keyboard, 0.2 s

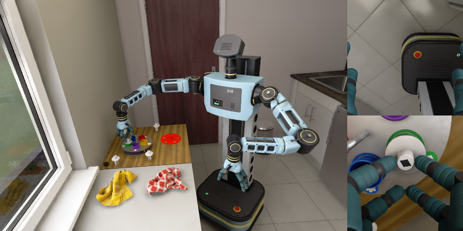R -360 700 1216, 0 100 0, -70 0 -71, 17, tips 19 -16 131, 19 18 131, -19 8 128, -19 -9 128. L 234 774 846, 0 100 0, -76 0 65, 112, tips 19 66 131, 19 -66 131, -19 -66 131, -19 66 131. Base. Camera 1493, -3 42 91, 100 8 0

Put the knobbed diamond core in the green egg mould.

R> d11 r13 w16 q2 z30 thumb 0 -13 0 index 0 13 0 middle 0 17 3 ring 0 -17 3
